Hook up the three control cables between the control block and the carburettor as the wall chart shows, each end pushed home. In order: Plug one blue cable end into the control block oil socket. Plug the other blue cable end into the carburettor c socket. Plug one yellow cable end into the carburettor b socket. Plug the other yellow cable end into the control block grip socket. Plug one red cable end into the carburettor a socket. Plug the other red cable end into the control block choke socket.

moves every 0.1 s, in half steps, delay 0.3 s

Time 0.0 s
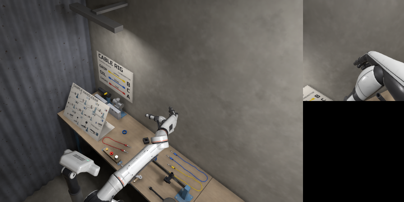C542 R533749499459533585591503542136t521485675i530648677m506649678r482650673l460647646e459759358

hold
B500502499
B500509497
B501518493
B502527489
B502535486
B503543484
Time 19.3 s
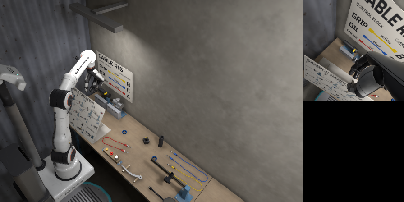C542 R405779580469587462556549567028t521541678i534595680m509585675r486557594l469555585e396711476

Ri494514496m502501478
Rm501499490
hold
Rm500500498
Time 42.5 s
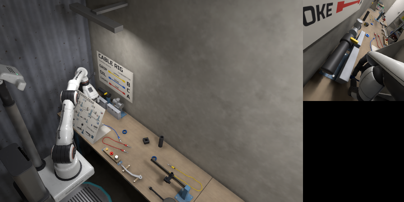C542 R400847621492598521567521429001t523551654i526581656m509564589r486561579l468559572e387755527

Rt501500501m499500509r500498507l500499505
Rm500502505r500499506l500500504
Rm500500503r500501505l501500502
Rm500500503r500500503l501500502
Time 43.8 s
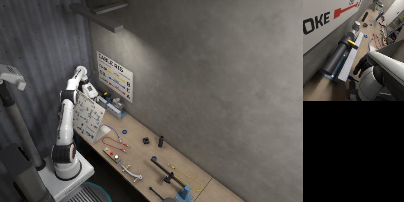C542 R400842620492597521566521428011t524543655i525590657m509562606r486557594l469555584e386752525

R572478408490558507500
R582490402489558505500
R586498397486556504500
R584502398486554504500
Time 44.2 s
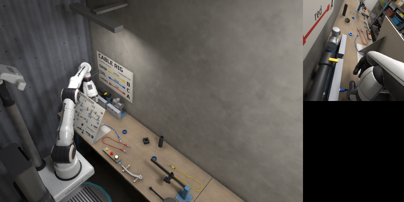C542 R406832609497597522535522409012t524543655i525590657m509562606r486557594l469555585e392745521

R586504397486554504500
R583506396486554504500
R582510395488554503500
R580514391489554502500
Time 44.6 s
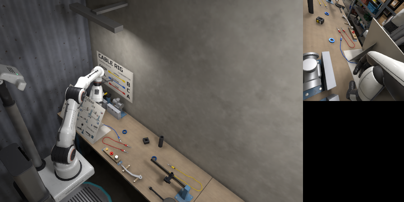C542 R424831588501599516494516401012t524543655i525590657m509562606r486557594l469555585e403735512

R578516392489554502500
R576520393489556502500
R571528397491558504500
R563536406491558504500
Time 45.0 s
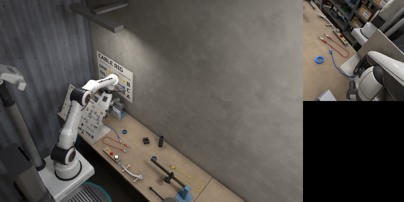C542 R441834566504600508456509411012t524543655i525590657m509562606r486557594l469555585e414729503

R551542424491552501500
R531538449493542500500
R515530469496528500500
R506518484497516499500
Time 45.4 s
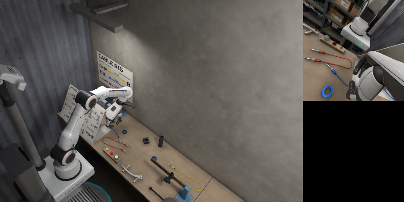C542 R457840544503600500422502438012t524543655i525590657m509562606r486557594l470555585e425727494

R500508493
hold
hold
hold
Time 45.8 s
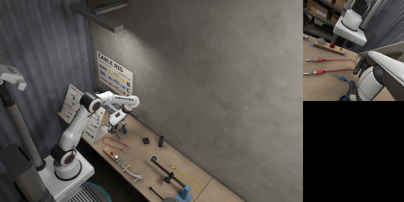C542 R461847536502600495409499458012t524543655i525590657m509562606r486557594l470555585e431729492

hold
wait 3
R504508488503500501500
R512518478504498502500
R515526471504496502500
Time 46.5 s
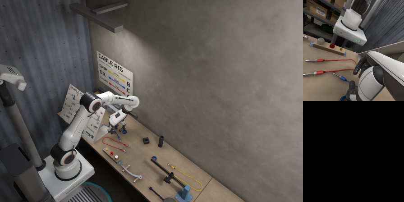C542 R461847536502600495409500458012t524543655i525590657m509562606r486557594l470555585e431728492

R514530474504496502500
R506528484
R503524493502498499500
R501522497
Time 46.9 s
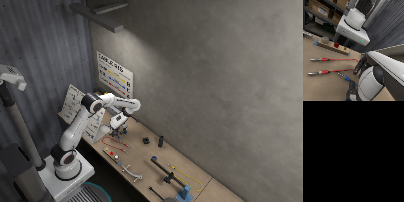C542 R464852532501600498410500456012t524543655i525590657m509562606r486557594l470555585e432729491

R499518498
R499510498
hold
hold
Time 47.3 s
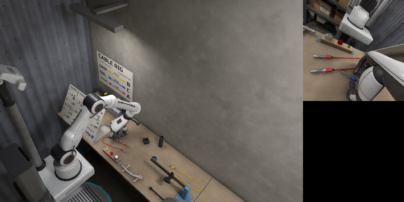C542 R465858530501600499411500455012t524543655i525590657m509562606r486557594l470555585e434731492

Rt500506500i500495501
hold
Ri500495500
Rt500503500i501495500
Ri501495500
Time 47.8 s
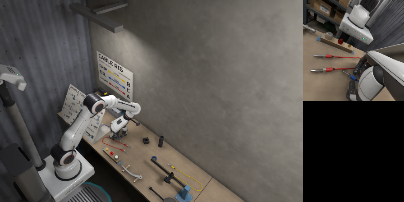C542 R464858530501600499411500455010t524544655i525589656m509562606r486557594l470555585e435731492

Rt500503499i501495500
Rt500503499i500495500
Rt500500499i500499499
Rt500503498i500497498m500500497r500500498l501501498
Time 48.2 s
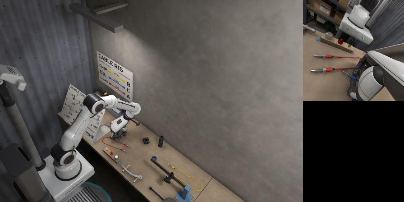C542 R464858531501600499411500455001t524550655i526582657m509561605r486557594l470555585e435731492

Rt501507496i501494496m500499495r500500496l501501496
R499494498t501508497i501493497r500500496
R499486498t501508497i501493497m500500495r500500496l501501496
R499476498i501493497m500500495r500500496l501501497
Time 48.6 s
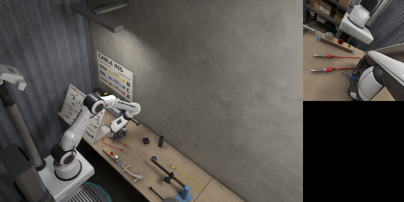C542 R464858530501600499411500455000t524550654i526580656m509562605r486557593l470555584e435731492

R501470497t501508497i501492497r500501496l501501497
R499470498m500500496r500501496l500501497
R499476498m500500496r500501496l500501497
R499484498
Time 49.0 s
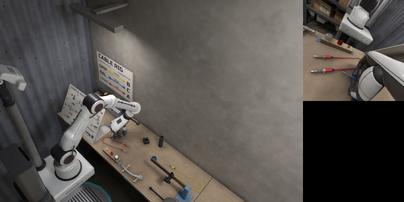C542 R464856531501600499411500455000t524552654i526579656m509561598r486557588l470557579e434730491

Rm500501496r500501496l500501497
hold
hold
Rm500502498r499502498l500500499
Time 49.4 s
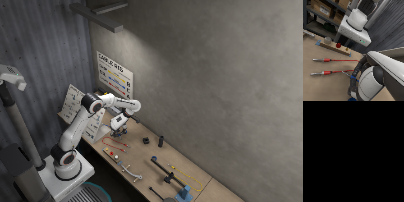C542 R464851530501600499411500455000t524552654i526579656m509561593r486558583l470558575e432728489

R500496500501498502500t502512495i502489494m500502500r499502499
R501486502501490502500t503518491i504483490
R500468507501478502500t503519490i504482489
R499440524501464502500t503520490i504481488r500501500
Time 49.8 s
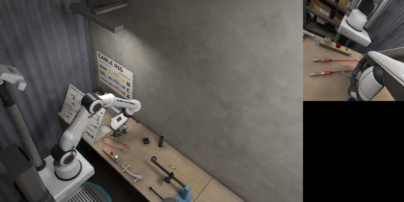C542 R464851530501600499411500455000t524552654i526579656m509563589r486560580l469559573e432728490

R497424540501454502500m500500499
R493422552501446502500r500501499
R487434554500440504500
R483456554500438504500
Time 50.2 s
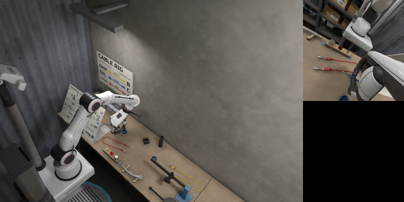C542 R465842534499600501422500438000t524553654i526579656m509564590r486560580l469559572e430727490

R479476552501440502500
R473492551503440501500
R468506547506440498500
R463518543508440497500
